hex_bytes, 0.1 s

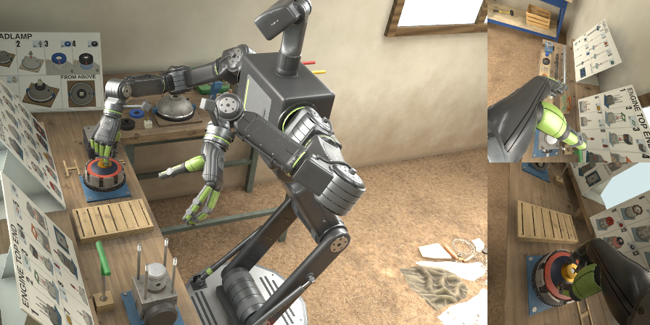R -286 1076 1488, 1 100 1, -21 1 -98, 22, tips 16 22 124, 16 74 125, 6 43 74, -10 40 66, -21 39 60. L -41 755 934, -74 60 -29, -55 -29 78, 96, tips 15 12 123, 21 -106 124, 4 -106 125, -13 -107 122, -28 -104 102. Base. Camera 1186, 8 57 82, 99 -14 0

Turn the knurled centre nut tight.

7BF8A0800800800800C9E7F18037FE8008008008008008008008008008008008008048028108008008000008008008008008008008008008008008008008008008008008017FD
